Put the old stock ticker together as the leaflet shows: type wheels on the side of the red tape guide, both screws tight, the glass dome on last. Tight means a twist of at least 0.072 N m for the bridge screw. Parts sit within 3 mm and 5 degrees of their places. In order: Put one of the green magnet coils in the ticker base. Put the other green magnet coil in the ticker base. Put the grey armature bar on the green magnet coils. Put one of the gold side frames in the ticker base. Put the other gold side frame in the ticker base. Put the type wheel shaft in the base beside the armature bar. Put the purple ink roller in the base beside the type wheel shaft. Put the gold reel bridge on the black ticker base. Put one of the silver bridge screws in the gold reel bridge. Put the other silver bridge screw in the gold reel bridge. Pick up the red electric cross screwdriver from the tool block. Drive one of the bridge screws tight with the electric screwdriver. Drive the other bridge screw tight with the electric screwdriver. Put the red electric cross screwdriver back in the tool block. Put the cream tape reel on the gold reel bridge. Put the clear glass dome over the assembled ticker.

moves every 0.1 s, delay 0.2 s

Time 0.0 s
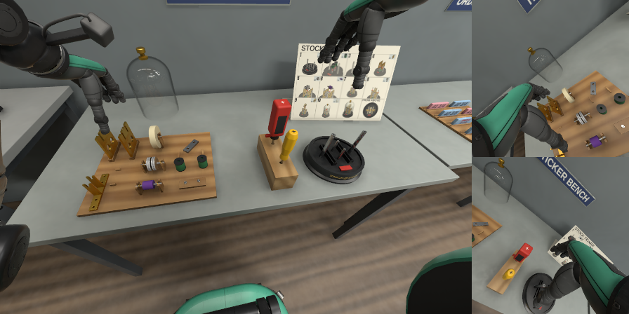C549 R546532338500600500482500598096t515488623i521606624m504606625r487607622l472604602e611494253 L429555333500600500517500401096t515512623i521394624m504394625r487393622l472396602e403571263 E490540

hold
B501496495
B502484481
B504469463
B505456447
B506447437
L505499501 B506444434
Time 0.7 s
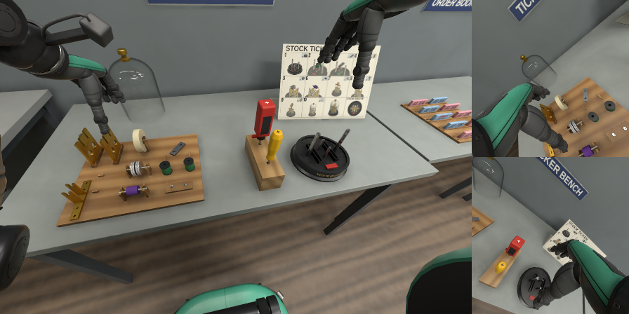C549 R546532338500600500482500598096t515488623i521606624m504606625r487607622l472604602e612494253 L429555333501600500517500401096t515512623i521394624m504394625r487393622l472396602e404572263 E490540

B506448438
B505458448
B503470464
B502486482
hold
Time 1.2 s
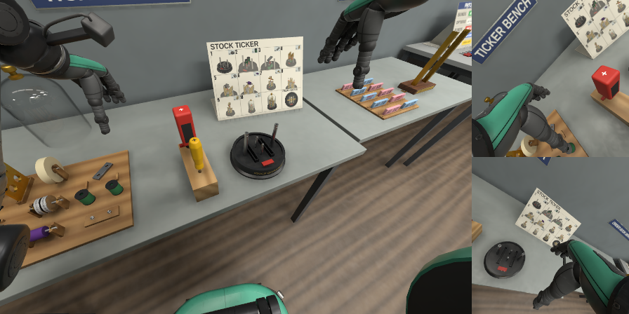C549 R546533338499600499482500598096t515488623i521606624m504606625r487607622l472604602e610494253 L429555333499600500517500401096t515512623i521394624m504394625r487393622l472396602e401571263 E490540

hold
hold
R502500500
hold
hold
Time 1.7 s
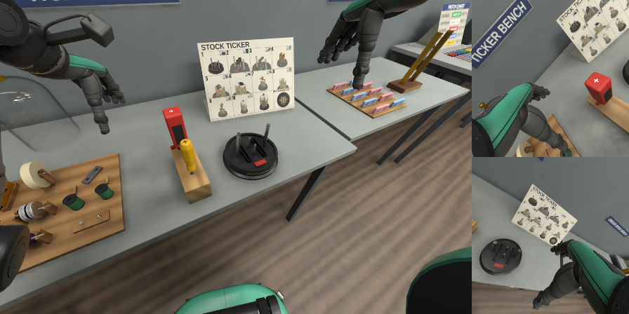C549 R546532338500600499482501598096t515488623i521606624m504606625r487607622l472604602e612494253 L429555333500600500517500401096t515512623i521394624m504394625r487393622l472396602e403571263 E490540

hold
hold
E508499
E532498
E565496
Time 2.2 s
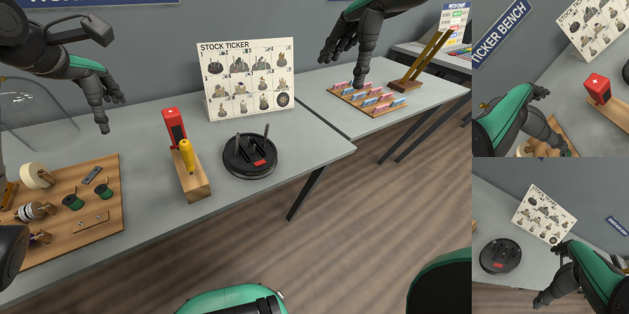C549 R547532338500600499482500598096t515488623i521606624m504606625r487607622l472604602e612494253 L429555333500600500517500401096t515512623i521394624m504394625r487393622l472396602e403571263 E490540

E596494
E611493
E606493
E580495
hold
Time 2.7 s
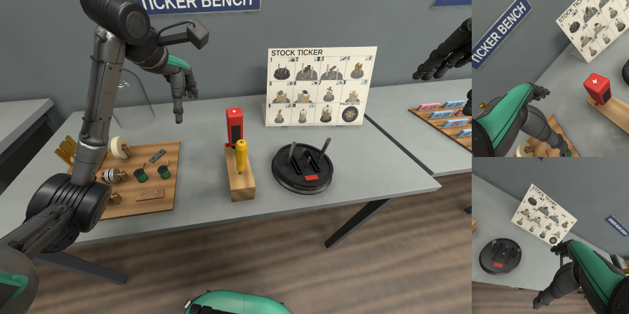C547 R587533307499600500524500597096t515488623i521606624m504606625r487607622l472604602e612494203 L478556351500600500475500403096t515512623i521394624m504394625r487393622l472396602e426572298 E514539

hold
hold
hold
hold
hold
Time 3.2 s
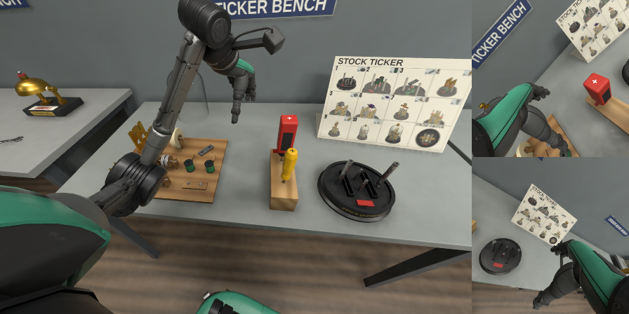C546 R599533291499600500539500592096t515488623i521606624m504606625r487607622l472604602e606495184 L498556352500600500459500409096t515512623i521394624m504394625r487393622l472396602e438572308 E524538

hold
Lm500501500
Li498500500m500515500r500508501l500502501
Li496500500m500547485r500538496l502520507
Li495500500m501554465r502562471l505551498
Lm502539454r502552451l507561471
Li498500500m502516466r503524453l505539452
Lr501504474l502512463
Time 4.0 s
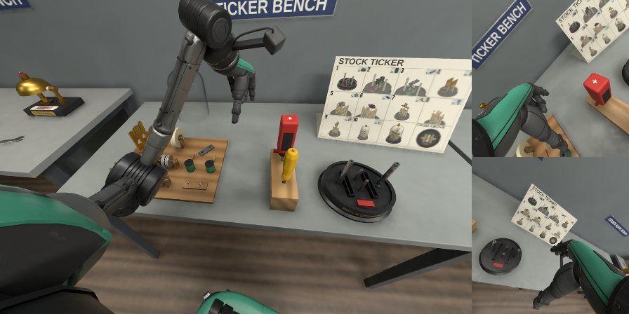C546 R599533291499600500539500592096t515488623i521606624m504606625r487607622l472604602e606495184 L498556352500600500459500409074t515512623i516396624m505452591r489456593l477450598e438572308 E524538

Ll500498486
Ll501500498
R503502496500498500500 L496505500500501500500t500495501i500505501m500500499r500500499l500500497e490501498
R509507489500494500500 L488514499500502500500t500489502i500511502e472501495
R515512481500490500500 L479525498500504500500t500488501i500511501e451501488
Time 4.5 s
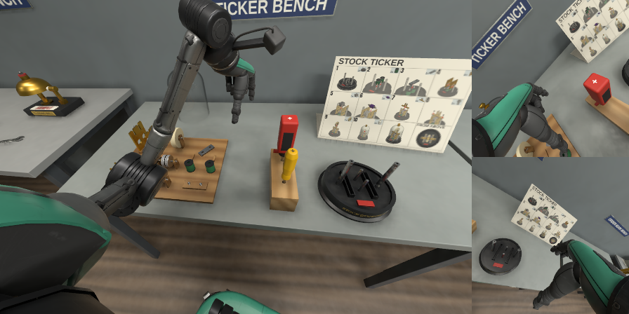C546 R600533290499600500539501592096t515488623i521606624m504606625r487607622l472604602e606495184 L498556352500600500459500409070t515511623i515396624m506456575r490460567l479461562e437572308 E524538

R520516475500486500500 L472533497500506500500t500488500i500513500e438499480
R522517473500484500500 L468539497500507500500t500490500i500511500e440503471
R520518476500484499500e516601511 L466542497500507500500t500489500i500512500e448508465
R517517480499486499500 L466543497500507500500t500488500i500511500
R515515482498489499500 L465544498500507500500t500490500i500505500
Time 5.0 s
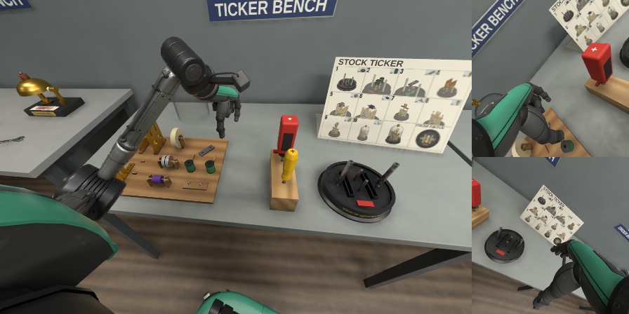C546 R609540279500600502517499599096t515488623i521606624m504606625r487607622l472604602e615532181 L485573351500600500451500413041t515492625i515416626m506456574r490460566l478461559e411574297 E524538

R510508487499492499500 L466543497500507500500t500498500i500504500
R505503492 L468542497500506500500t500498500
R502501497499499500500 L475536498500505500500t500500499
R501500499 L484528499500503500500t500491499i500509499m500500498r500500498l501500499
L492518500500502500500t500499500i500501500m499500500r500499500l501500500
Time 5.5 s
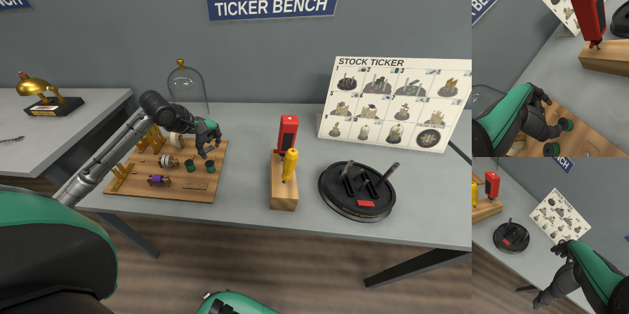C546 R614544274500600501506499600096t515488623i521606624m504606625r487607622l472604602e614548184 L469594350500600500441500419029t515484624i515424626m506456574r490460566l478461559e395576278 E524538

L496510500i500498500m500500501r500500501
Lt500502500m500500501r500500501l500500501
Lt500501500
hold
hold
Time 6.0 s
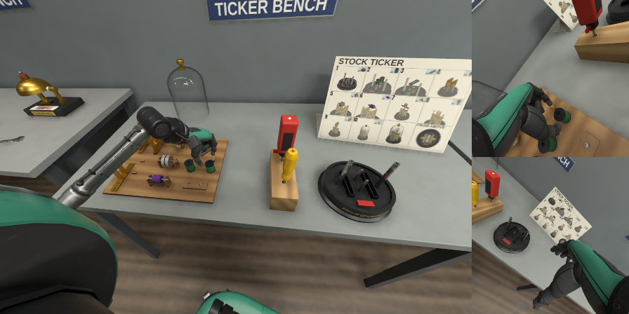C546 R614544273500600500506500600096t515488623i521606624m504606625r487607622l472604602e614548184 L467599350500600500440500420027t515482624i515424625m506456574r490460566l479461560e393577274 E524538

L500500500
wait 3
L502506500
L503512501499501500500
L503517501
L502517501
L501515500
L500511500
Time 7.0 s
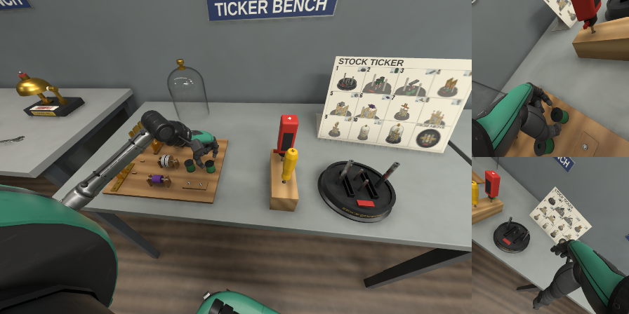C546 R614544273500600500506500600096t515488623i521606624m504606625r487607622l472604602e614548184 L467604350500600499439500421027t515482624i515424625m506456574r490460566l479461560e394578274 E524538

L499506500
hold
hold
Lt500497500i500502500
Lt500495500i500505500
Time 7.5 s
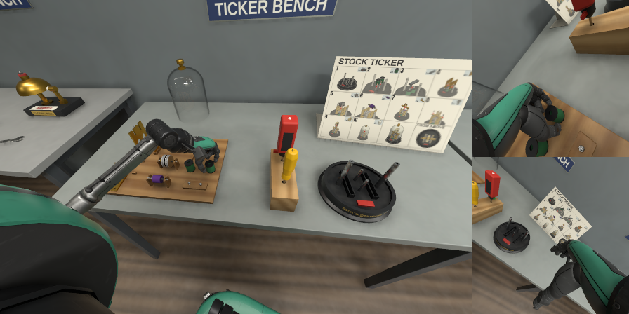C546 R614544273500600500506500600096t515488623i521606624m504606625r487607622l472604602e614548184 L468608350500600499439500421027t515482624i515424625m506456574r490460566l479461560e394579273 E524538

Lt500495500
Lt500496500i500505500
Lt500501500i500505500
hold
Li500505500
Li500505500
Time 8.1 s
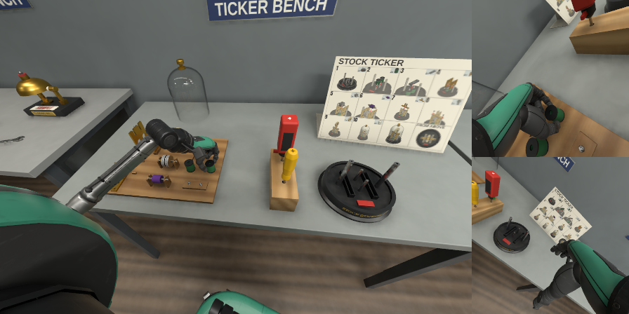C546 R614544273500600500506500600096t515488623i521606624m504606625r487607622l472604602e614548184 L468608350500600499439500421019t515478624i516432625m506456574r490460566l479461560e394579273 E524538

Li500505500
Lt500497500i500502500
Lt500491499i500506498m500500499r500500498l500500499
Lt501489498i501508497m500500497r500500497l501500497
Lt501492499i501507498r500500497
Lt501492499i501508498m500500497r500500497l501499497
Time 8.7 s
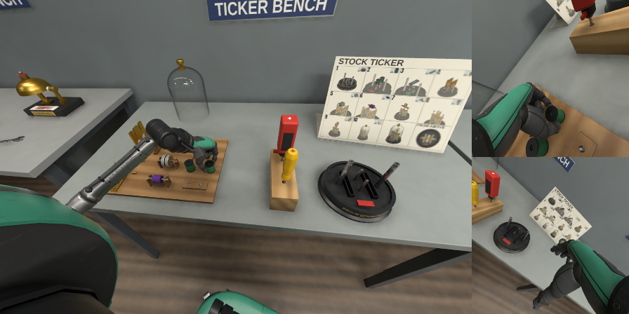C546 R614544273500600500506500600096t515488623i521606624m504606625r487607622l472604602e614548184 L468608350500600499439500421016t515477624i515437625m506456574r490460565l479461559e394579273 E524538

Lt500491499m500500497r500500497
Li501509498m500500497r500500497l500500498
Lm500500497r500500497l500500498
Lt501490498m500500497l500500498
Li501510497m500500497r500499497l500499498
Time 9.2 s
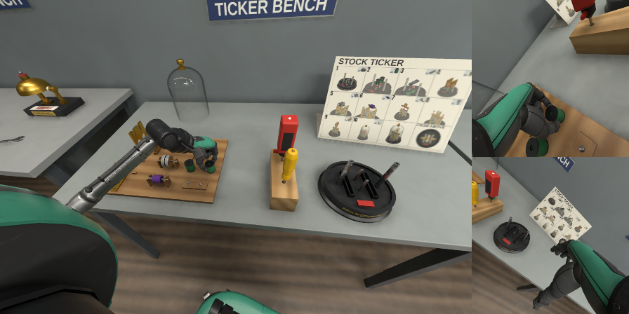C546 R614544273500600500506500600096t515488623i521606624m504606625r487607622l472604602e614548184 L468608350500600499439500421015t515476625i515437625m506456569r490460561l479460555e394579273 E524538

Lm500500497l500499498
Lm500500497
Lt501489498i502511497m500499498r499499499l500499499
Lt501489497m500499498l500499499
Lt501488497r500499499
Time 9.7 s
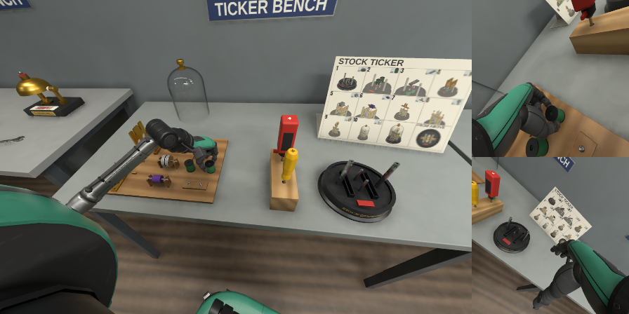C546 R614544273500600500506500600096t515488623i521606624m504606625r487607622l472604602e614548184 L468608350500600499439500421015t515476625i515437625m506456564r490459557l478459552e394579273 E524538

Li502512496r500499499
hold
L501500500t501488497r500499499
Lt501487497
hold
Lt501486497i501513496
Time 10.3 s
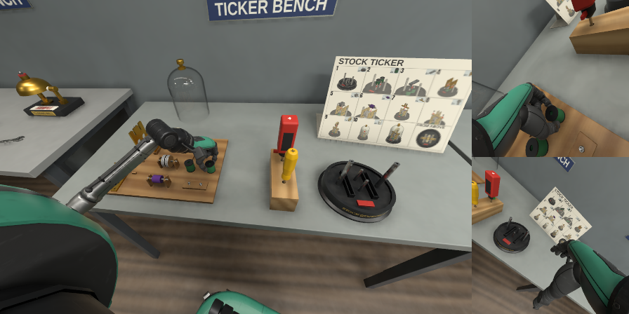C546 R614544273500600500506500600096t515488623i521606624m504606625r487607622l472604602e614548184 L468608350500600499439500421015t515476624i516438625m506455562r490457556l478458551e394579273 E524538

hold
Lt501485497i502513496
L502493500i502514496
L504482501
L513473506t502484496i503516495
